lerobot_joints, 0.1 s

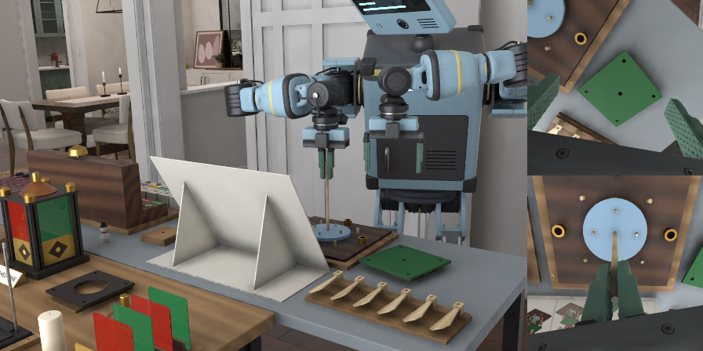R joints 110 53 -82 119 91 -95 74, 428 -230 187, 0 0 -100, 13 99 0, 7. L joints 127 2 -99 80 -74 84 -104, 481 -59 222, 0 0 -100, 0 100 0, 110. Torso joints 438. Base. Camera 1906 20 551, -93 -27 -24, -26 96 -4
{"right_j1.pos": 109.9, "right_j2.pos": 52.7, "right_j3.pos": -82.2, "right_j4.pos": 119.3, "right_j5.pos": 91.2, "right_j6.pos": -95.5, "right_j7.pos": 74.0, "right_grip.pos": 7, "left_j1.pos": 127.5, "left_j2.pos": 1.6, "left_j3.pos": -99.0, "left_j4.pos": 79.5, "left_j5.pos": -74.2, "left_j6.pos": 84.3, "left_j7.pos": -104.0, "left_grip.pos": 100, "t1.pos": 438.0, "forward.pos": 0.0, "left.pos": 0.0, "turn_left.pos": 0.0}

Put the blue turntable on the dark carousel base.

{"right_j1.pos": 109.6, "right_j2.pos": 52.8, "right_j3.pos": -82.3, "right_j4.pos": 119.3, "right_j5.pos": 90.9, "right_j6.pos": -95.2, "right_j7.pos": 74.0, "right_grip.pos": 0, "left_j1.pos": 127.5, "left_j2.pos": 1.6, "left_j3.pos": -99.0, "left_j4.pos": 79.5, "left_j5.pos": -74.2, "left_j6.pos": 84.3, "left_j7.pos": -104.0, "left_grip.pos": 100, "t1.pos": 438.0, "forward.pos": 0.0, "left.pos": 0.0, "turn_left.pos": 0.0}
